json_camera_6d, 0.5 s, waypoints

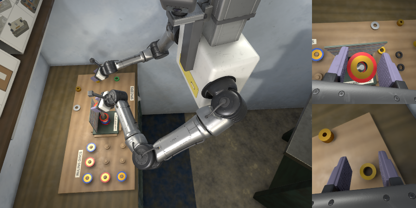R -412 -192 1449, -74 19 64, 21 -85 49, 50. L -313 3 1134, -75 19 64, 20 -84 50, 53. Base. Camera 2068, -1 -51 -86
{"right": {"position": [-0.412, -0.192, 1.449], "rotation": [-0.637, -0.499, -0.588, 0.206, -0.845, 0.494], "gripper": 0.050}, "left": {"position": [-0.313, 0.003, 1.134], "rotation": [-0.632, -0.501, -0.592, 0.204, -0.844, 0.497], "gripper": 0.053}, "base": [0.000, 0.000, 0.000]}

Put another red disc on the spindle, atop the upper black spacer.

{"right": {"position": [-0.411, -0.181, 1.470], "rotation": [-0.636, -0.499, -0.589, 0.206, -0.845, 0.494], "gripper": 0.050}, "left": {"position": [-0.312, 0.029, 1.178], "rotation": [-0.632, -0.501, -0.591, 0.205, -0.844, 0.497], "gripper": 0.047}, "base": [0.000, 0.000, 0.000]}
